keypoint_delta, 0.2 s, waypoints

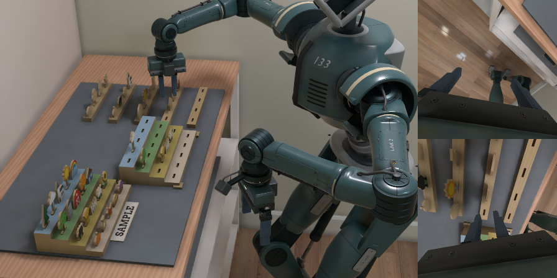R -151 1025 1922, 0 100 0, 97 0 24, 26. L 81 999 1234, 0 100 0, -29 0 96, 110. Base. Camera 1129, -1 53 85, 100 2 0

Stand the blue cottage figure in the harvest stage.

R501520539498500519500500483 L500500500 B500500500
